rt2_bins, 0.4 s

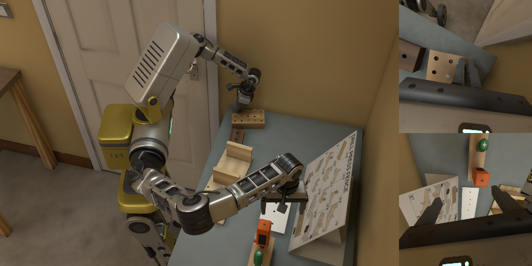R 470 -280 317, 0 0 -100, -100 0 0, 104. L 344 445 57, -37 1 -93, 1 100 0, 6. Base. Camera 302 -1019 1445, -6 69 -73, 100 4 -5

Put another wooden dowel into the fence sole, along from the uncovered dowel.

0 128 128 128 128 128 128 15 128 128 138 128 128 128 255 128 128 128
